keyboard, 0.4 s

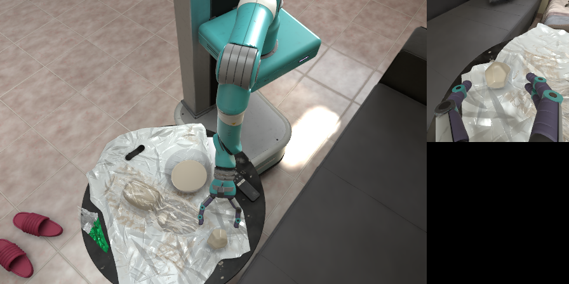R 29 901 271, -10 57 -82, -99 0 12, 86, tips 0 -50 122, 10 51 123, -10 51 123. Camera 966, 1 86 51, 100 -1 0

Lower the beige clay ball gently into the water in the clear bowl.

> a4 f34 s29 x4 thumb 0 -3 0 index 0 -1 0 middle 0 -1 0
